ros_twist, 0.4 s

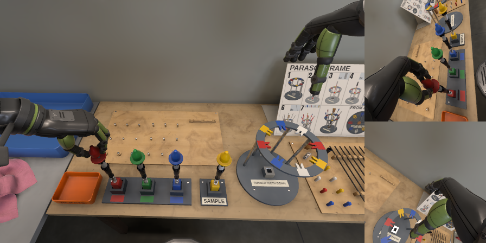R 423 -252 412, 0 0 -100, 100 0 0, 96, tips 15 -12 123, 21 106 124, 4 106 125, -13 107 122, -28 104 102. L 331 218 248, 0 0 -100, -53 85 0, 17, tips 15 -30 124, 24 -63 126, 6 -62 125, -10 -43 56, -22 -42 51. Base. Head 0 49. Camera 99 0 620, 66 0 -75, 0 -100 0

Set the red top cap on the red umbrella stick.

right_twist: {linear: {x: 0.000, y: 0.000, z: 0.000}, angular: {x: 0.00, y: 0.00, z: 0.00}}
right_gripper: {position: 0.096}
right_thumb: {thumb_x: 0.000, thumb_y: 0.000, thumb_z: 0.000}
right_index: {index_x: 0.000, index_y: 0.000, index_z: 0.000}
right_middle: {middle_x: 0.000, middle_y: 0.000, middle_z: 0.000}
right_ring: {ring_x: 0.000, ring_y: 0.000, ring_z: 0.000}
right_little: {little_x: 0.000, little_y: 0.000, little_z: 0.000}
left_twist: {linear: {x: 0.000, y: 0.001, z: -0.025}, angular: {x: 0.00, y: 0.00, z: 0.00}}
left_gripper: {position: 0.002}
left_thumb: {thumb_x: 0.000, thumb_y: 0.000, thumb_z: 0.000}
left_index: {index_x: 0.000, index_y: 0.000, index_z: 0.000}
left_middle: {middle_x: 0.000, middle_y: 0.000, middle_z: 0.000}
left_ring: {ring_x: 0.000, ring_y: 0.000, ring_z: 0.000}
left_little: {little_x: 0.000, little_y: 0.000, little_z: 0.000}
cmd_vel: {linear: {x: 0.000, y: 0.000}, angular: {z: 0.000}}
head: {pan: 0.00, tilt: 0.00}
